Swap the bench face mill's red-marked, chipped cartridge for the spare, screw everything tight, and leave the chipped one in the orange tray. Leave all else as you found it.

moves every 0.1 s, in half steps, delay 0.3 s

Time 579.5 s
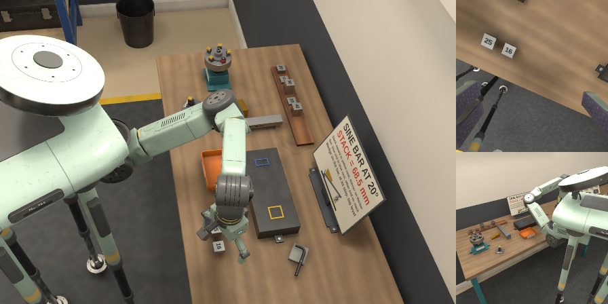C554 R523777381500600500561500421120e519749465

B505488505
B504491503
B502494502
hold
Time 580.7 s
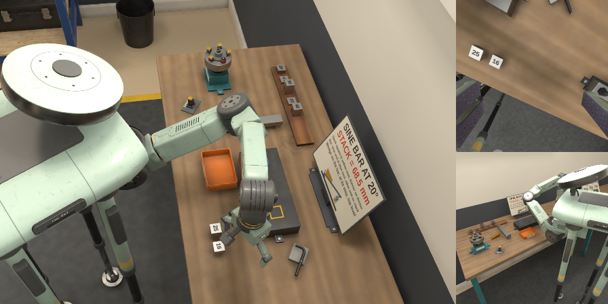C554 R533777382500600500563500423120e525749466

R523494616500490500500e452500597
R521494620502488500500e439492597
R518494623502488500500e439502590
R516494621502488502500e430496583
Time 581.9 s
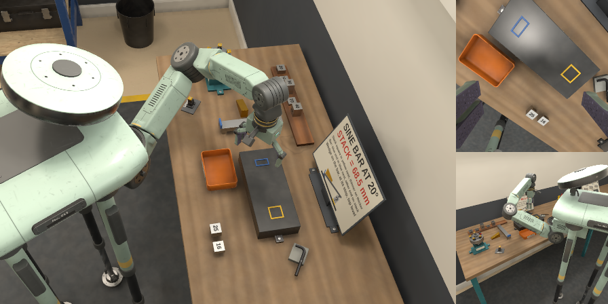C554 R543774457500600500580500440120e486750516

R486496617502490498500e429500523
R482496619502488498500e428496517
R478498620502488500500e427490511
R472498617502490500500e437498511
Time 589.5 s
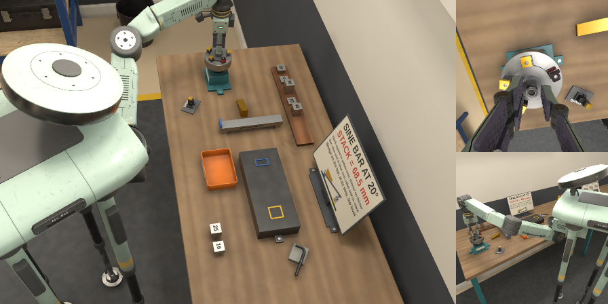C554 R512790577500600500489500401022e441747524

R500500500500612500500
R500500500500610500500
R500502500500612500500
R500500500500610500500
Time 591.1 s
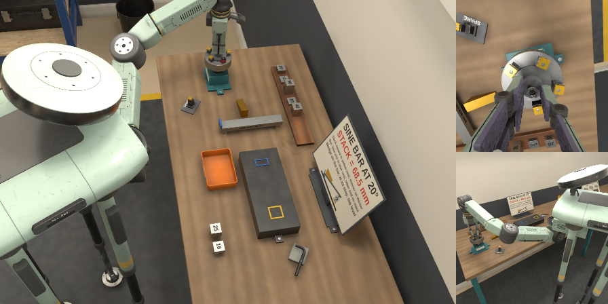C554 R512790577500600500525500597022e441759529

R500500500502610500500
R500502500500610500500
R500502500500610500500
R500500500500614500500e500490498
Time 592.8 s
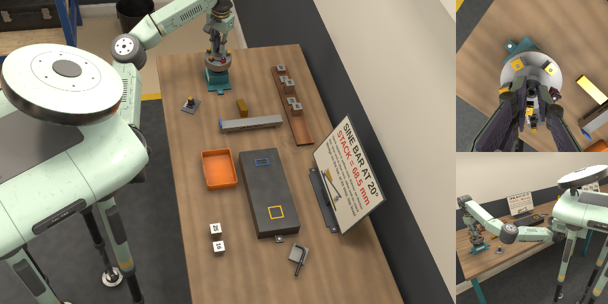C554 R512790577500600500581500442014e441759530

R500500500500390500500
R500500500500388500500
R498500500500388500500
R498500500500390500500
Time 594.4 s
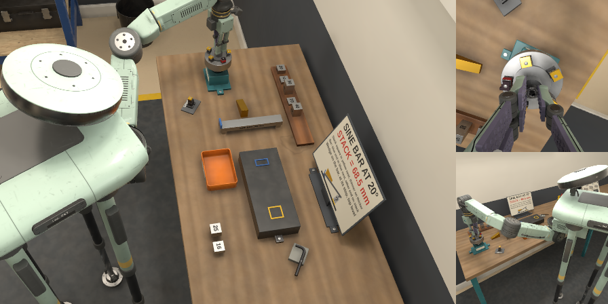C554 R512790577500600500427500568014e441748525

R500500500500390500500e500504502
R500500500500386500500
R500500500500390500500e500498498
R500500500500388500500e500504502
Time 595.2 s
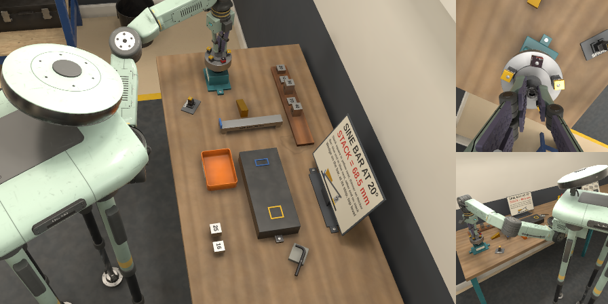C554 R512790577500600500437500422014e441747525

R500500500500456500500
hold
R500500500
R500500500500526500500
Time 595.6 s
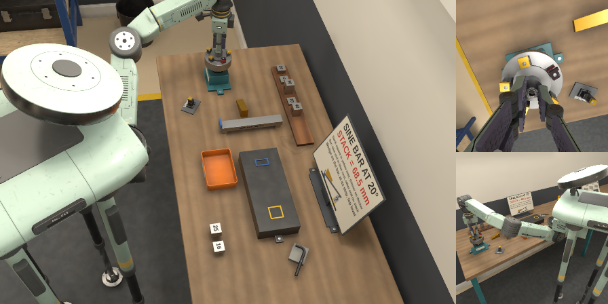C554 R512790577500600500501500400017e441748525

R500500500500570500500
R500500500500600500500
R500500500500610500500
R500500500500610500500
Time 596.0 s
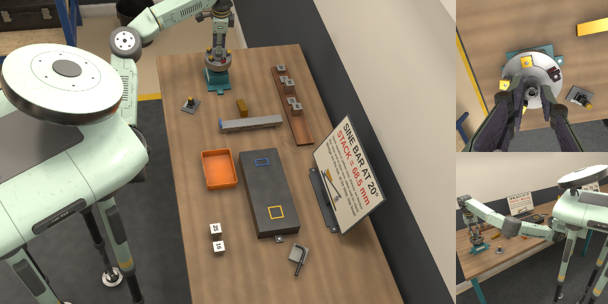C554 R512790577500600500489500401022e441749525

R500500500500610500500
R500500500500612500500
R500500500500612500500
R500502500502612500500
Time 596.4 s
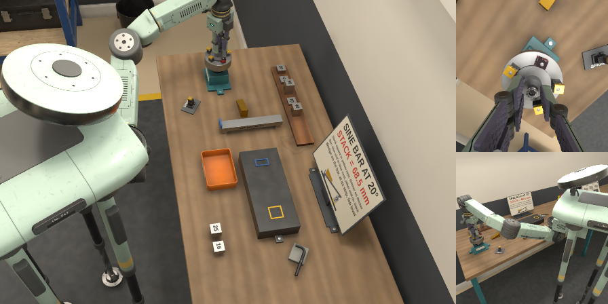C554 R512790577500600500421500439022e441752527

R500500500502610500500
R500500500500612500500
R500500500500610502500
R500500500500610502500
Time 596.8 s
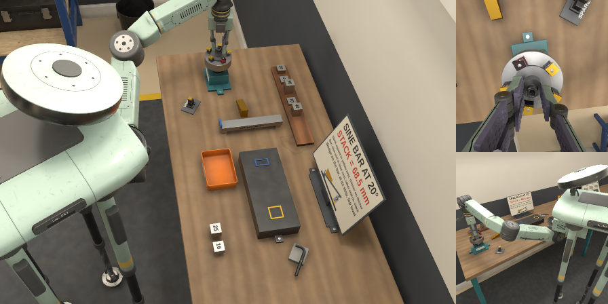C554 R512790577500600500401500517022e441755528

R500500498500612500500
R500502500500612500500
R500502500500612500500
R500500500500612500500
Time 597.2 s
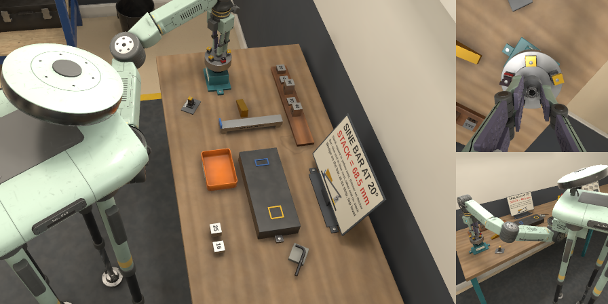C554 R512790577500600500445500584022e441757529

R500500500500612500500
R500500500500612500500e500494498
R500500500500612500500
R500500500500610500500
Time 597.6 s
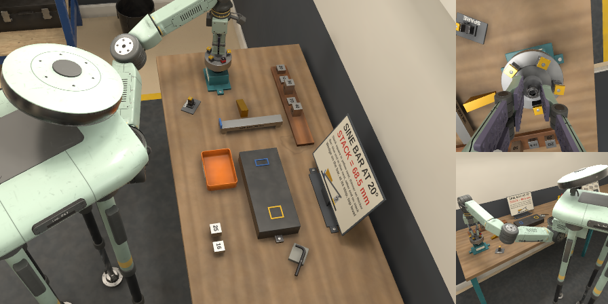C554 R512790577500600500524500597022e441760530

R500500500500610502500
R502500500500614502500
R500500500500610500500e498490498
R500502500500610500500
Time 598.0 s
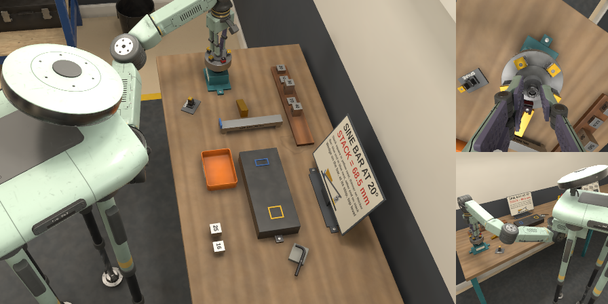C554 R512790577500600500588500548022e442760530

R500500500500610500500
R502500500500588500500
R500500500500542500500
hold
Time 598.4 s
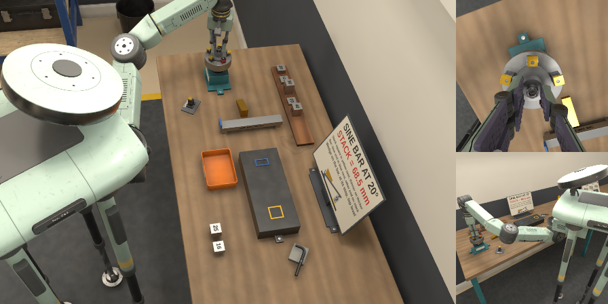C554 R512790577500600500595500468022e442759530

hold
R500500500500500500500
hold
hold
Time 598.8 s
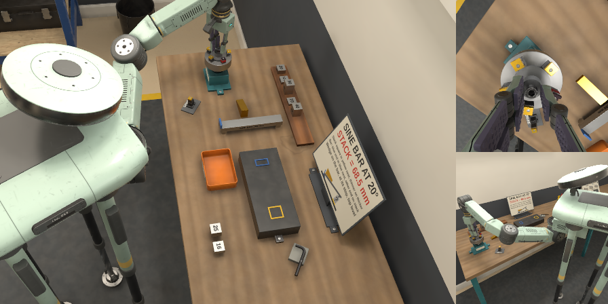C554 R512790577500600500582500442022e442760530

R500500500500500500490
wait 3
R500500500500474500500
R500500500500432500500
R500500500500400500500
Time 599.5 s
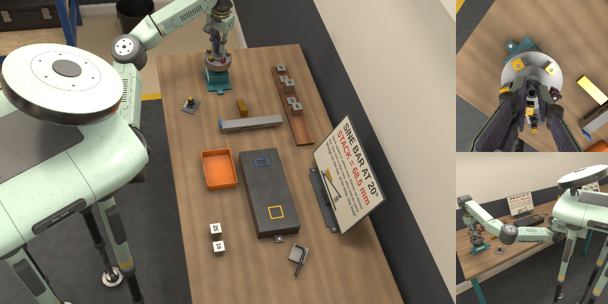C554 R512790577500600500582500442014e442760530

R500500500500388500500
R500500500500390500500
R500500500500390500500
R500500500500388500500e497482493
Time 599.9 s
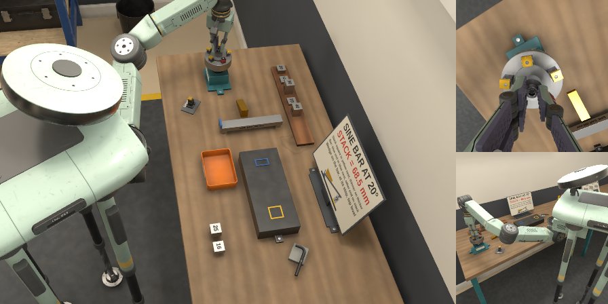C554 R512790577500600500600500492014e441758529

R500500500500386500500
R500500500500390500500
R500500500500390500500
R500500500500390500500
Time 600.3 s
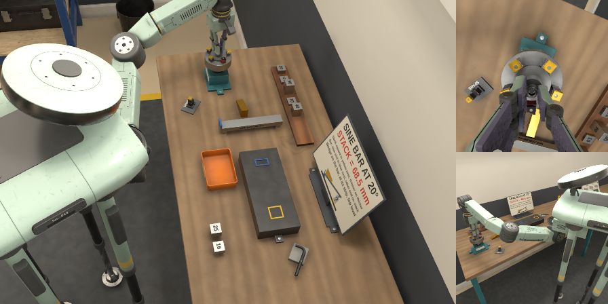C554 R512790577500600500573500568014e441755528

R498500500500388500500
R498500500500390500500
R500500500500390500500
R500500498500388500500
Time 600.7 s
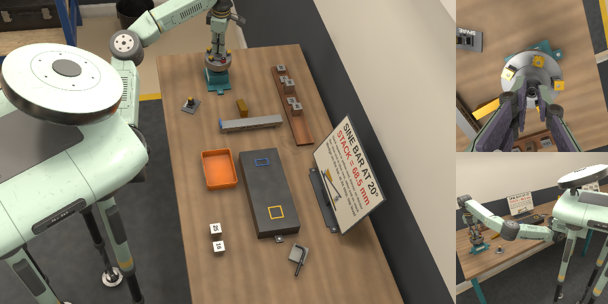C554 R512790577500600500500500600014e441752527

R500500498500386500500
R500500498500390500500
R500500498500390500500e502496498
R500502498498390500500
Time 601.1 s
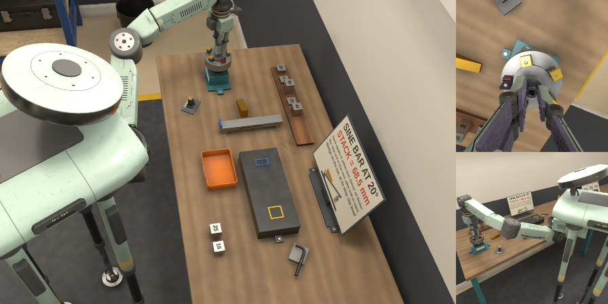C554 R512790578500600500426500568014e441749525

R500502498498390500500e502500500
R500502498500388500500e500504502
R500502498500388500500
R500502498500388500500e500500500
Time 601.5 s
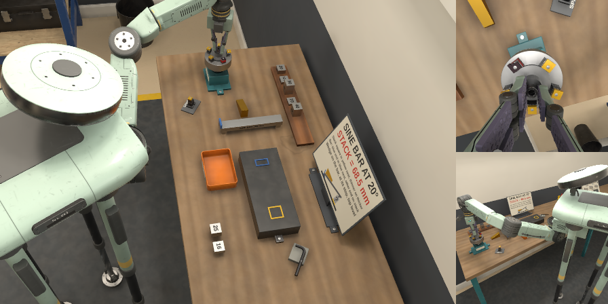C554 R512790578500600500400500493014e441747525

R502502498500388500500e501506504
R502502498500388500500
R502502500500388500500
R502502500500414500508
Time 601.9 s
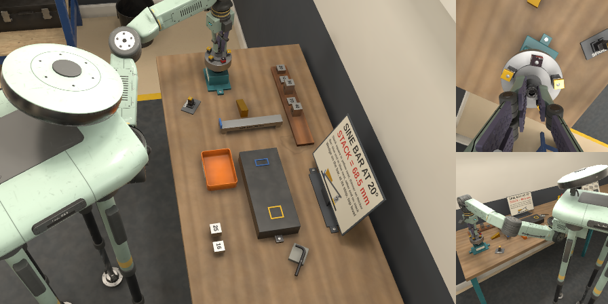C554 R512790577500600501437500422014e441748525

R502502500500456498500
R500502500500488498500
hold
R500498500500524500500
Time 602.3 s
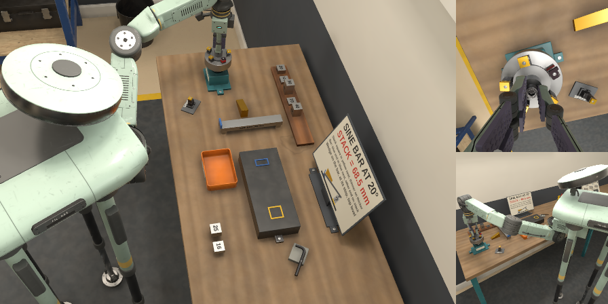C554 R512790577500600500502500400016e441746524

R502500500500568500500
R500500500500600502500
R500500500500612502500
R500500500500610500500
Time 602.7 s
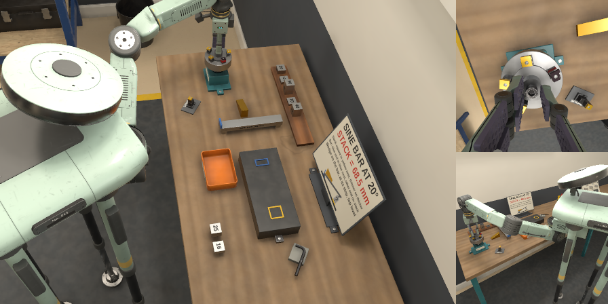C554 R512790577500600500491500400022e441747524

R500500500500610500500
R500500500500612500500
R500502500500614500500
R500500500500610500500
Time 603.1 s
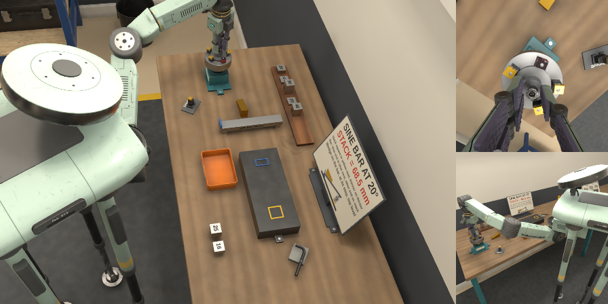C554 R512790577500600500422500438022e441750526

R500500500500612500500
R500500500500614500500
R500502500500612502500
R500500500500612500500
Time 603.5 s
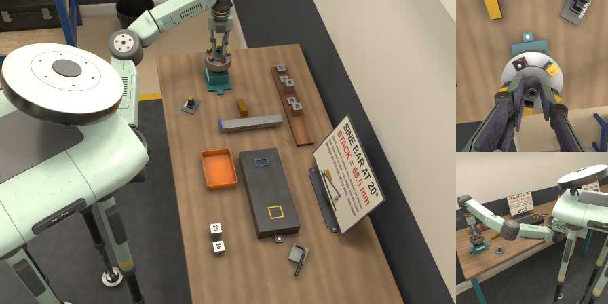C554 R512790577500600500401500516022e441754527

R500500500500612500500
R498500500500614500500
R500502500500614500500
R502502500500612500500
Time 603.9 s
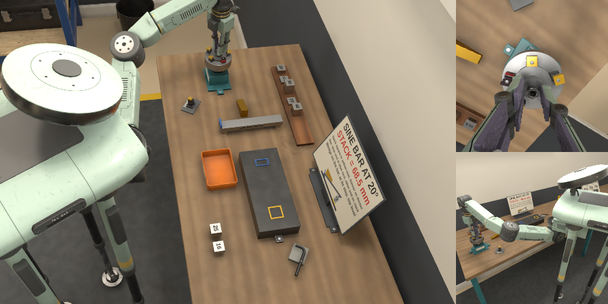C554 R512790577500600500444500583022e441756529

R500500500500610500500
R500500500500614500500
R500500500500612500500e498498498
R502500500500610500500
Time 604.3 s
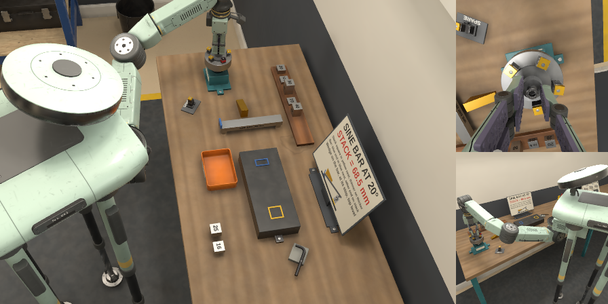C554 R512790577500600500524500597022e441759530

R500500500500612500500
R500500500500612500500
R500500500500612500500
R500500500500612500500
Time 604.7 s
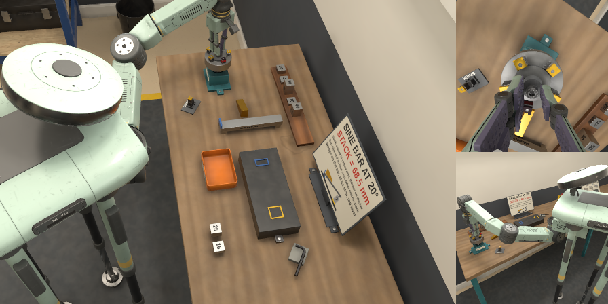C554 R512790577500600500588500548022e442759530

R500500500500610500500
R500500500500586500500
R500502500500546500500
hold
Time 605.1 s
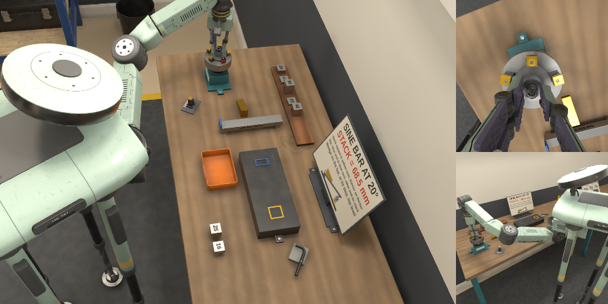C554 R512790577500600500595500469022e442761530

R500500500
hold
R500500500500500500490
R500500500
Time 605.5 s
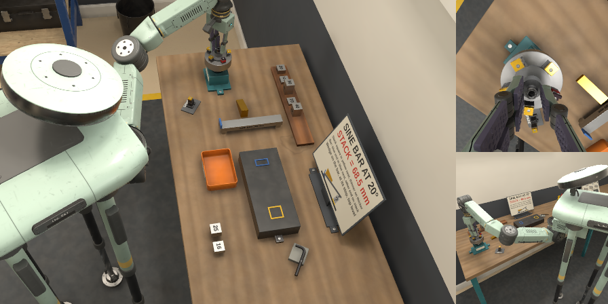C554 R512790577500600500581500442022e442762530

hold
hold
hold
hold
R500500500502474500500e495476493
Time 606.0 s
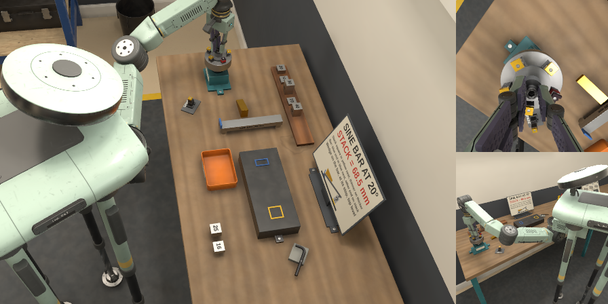C554 R512790577500600500581500442015e442762530

R500500500502430500500
R500500500500400500500e496474491
R500500500498392500500
R500498500500390500500
R500498500500388500500
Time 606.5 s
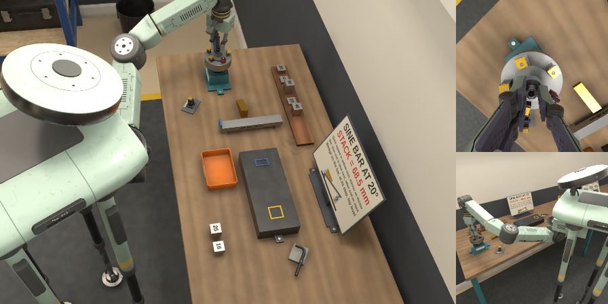C554 R512790577500600501596500472015e441757529

R500498500500390500500
R500498500500390500500
R500498500500388500500e499494496
R500498500500388500500
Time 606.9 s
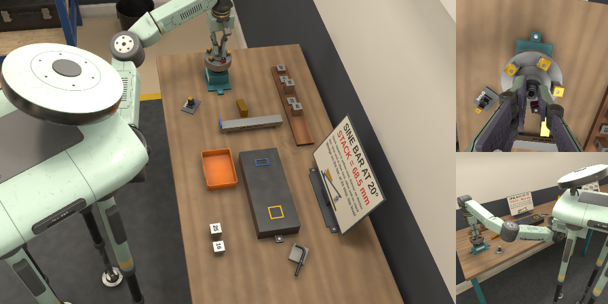C554 R512790577500600500586500550014e441754528

R500498498500388500500
R500498498500390500500
R500498498500390500500
R500498498500390500500
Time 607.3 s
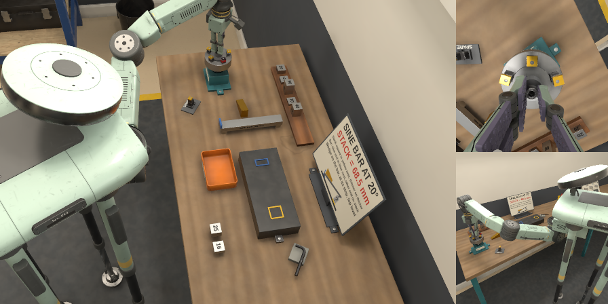C554 R512790578500600500521500598014e441752527

R500498498500388500500
R500498498500388500500
R500498498500388500500
R500498498500390500500e500494498
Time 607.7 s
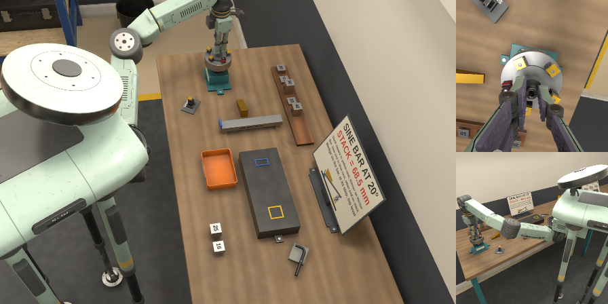C554 R512790578500600500443500582014e441749525

R500500498500388500500e499510506
R502500498500388500500
R502500500500386500500e503496496
R502500500500390500500e500506502
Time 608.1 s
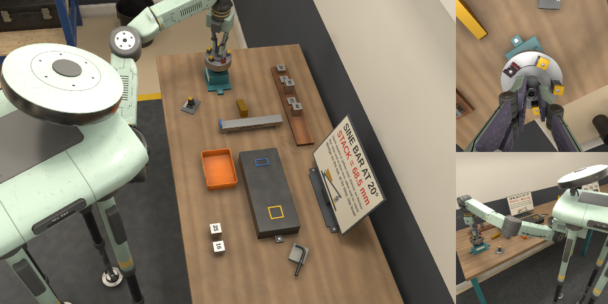C554 R512790577500600500401500514014e441748525

R502500500500390500500
R500500500500390500500
R500500500500388500500e498504500
R500500500500388500500
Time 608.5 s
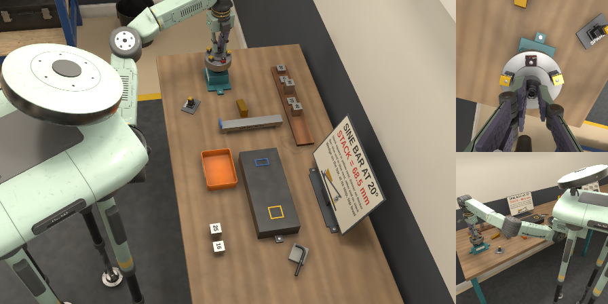C554 R512790577500600500423500437014e441748525

R500500500500412500507
R500500500502458500500
hold
R500500502500500500500
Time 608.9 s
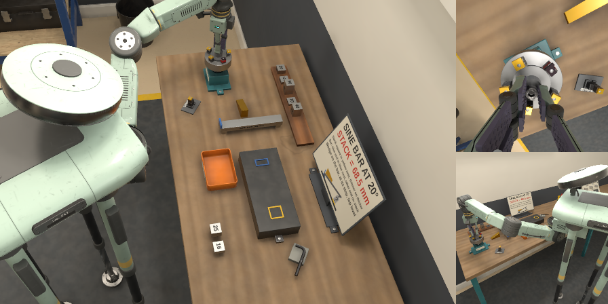C554 R512790577500600500492500400014e441747524

R500500500500524500500
R500500500500568500500
R500500500500600500500
R500500500500610500500
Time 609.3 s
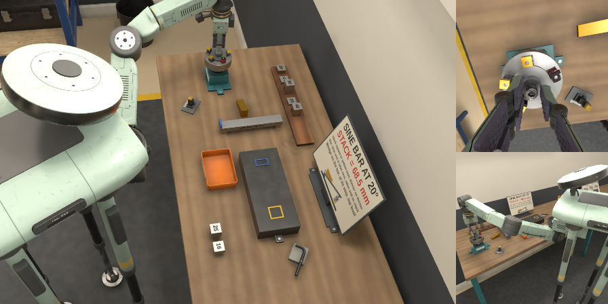C554 R512790577500600500501500400022e441747524

R500500500500610500500
R500500500500614500500
R500500500500612500500
R500502500500614502500
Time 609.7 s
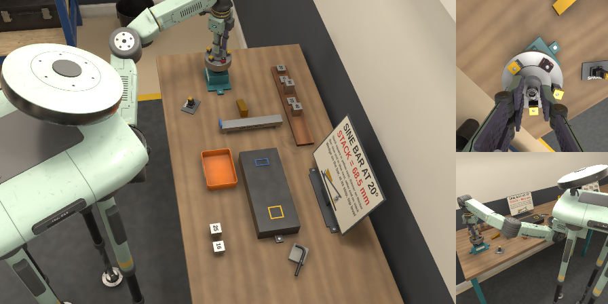C554 R512790577500600500435500424022e441750526

R500500500500612502500
R500500500500612500500
R500500500500612500500
R500500500500610500500
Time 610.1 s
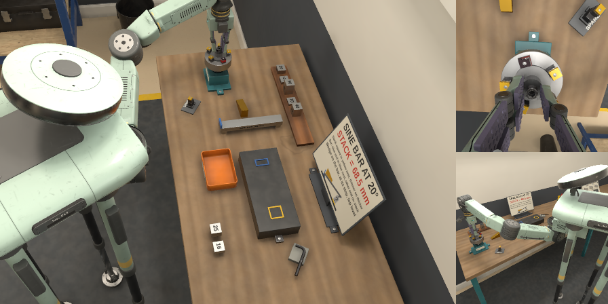C554 R512790577500600500400500496022e441753527

R500502500500614500500
R500500500500612500500
R500500500500610500500
R500500500500610500500
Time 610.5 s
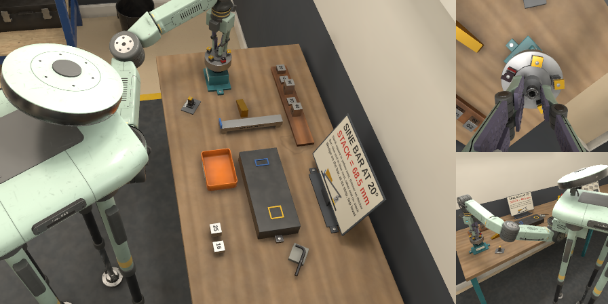C554 R512790577500600500430500571022e441756529

R500500500500610500500
R500500500500612500500
R500502500500610500500e500500500
R502502500500612500500
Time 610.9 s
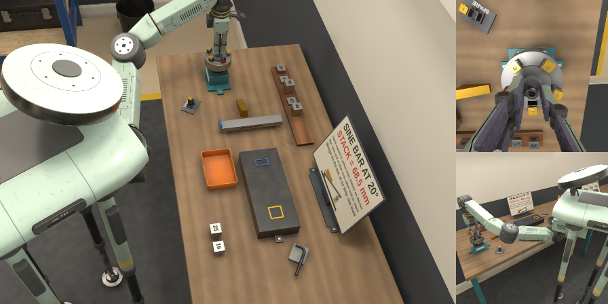C554 R512790577500600500504500600022e441759529

R500500500500612500500
R500500500500612500500
R500500500500612500500
R500500498502612500500e500494500
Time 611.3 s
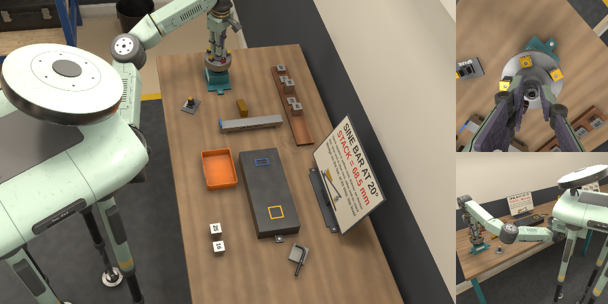C554 R512790577500600500576500565022e441759530

R500500500502610500500e497484495
R500500500500610500500
R500500500500586500500
R500500500500542500500
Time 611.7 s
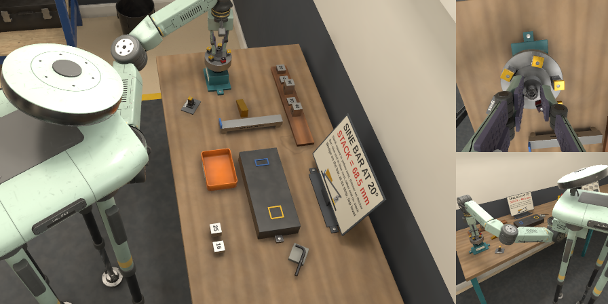C554 R512790577500600500599500488022e441759529

hold
R500500500
hold
R500500500500500500490
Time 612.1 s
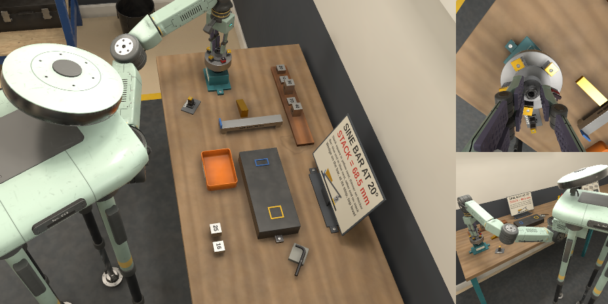C554 R512790577500600500582500442022e441759530

R500500500
hold
hold
R500500500500476500500
R500500500500436500500
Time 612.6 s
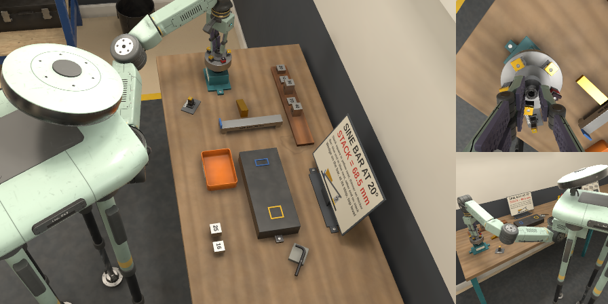C554 R512790577500600500582500442015e441759530

R500500500500408500500
R500500500500398500500
R500500500500394500500
R500500500500396500500
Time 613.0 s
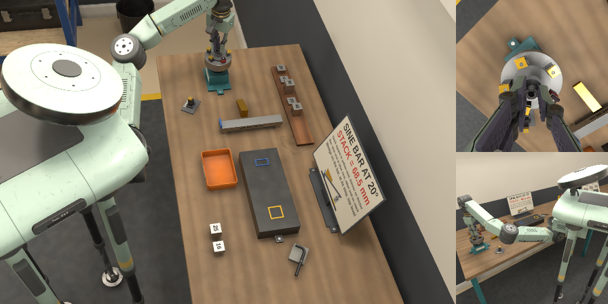C554 R512790577500600500595500469014e441758529

R500500500500396500500
R500500500500396500500
R500500500500394500500
R500500500500396500500
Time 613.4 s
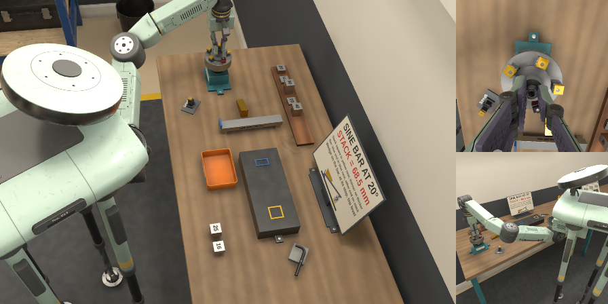C554 R512790577500600500590500544014e441756528

R500500500500398500500e498482491
R500500498500396498500
R500500498500396500500
R500500498500398500500
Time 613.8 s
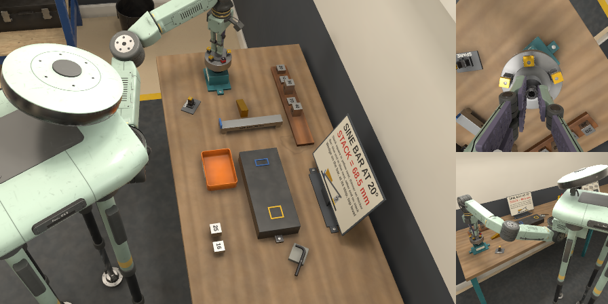C554 R512790577500600500534500594014e441753527

R500500498500396500500
R500500498500396500500
R500500498500396500500
R500500498500396500500e500496498
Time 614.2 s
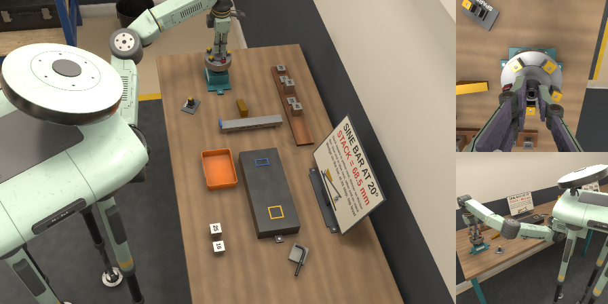C554 R512790578500600500459499591014e441750526

R500500498500396500500
R500500498500396498500
R502500498500396498500e499506504
R502500500500396500500
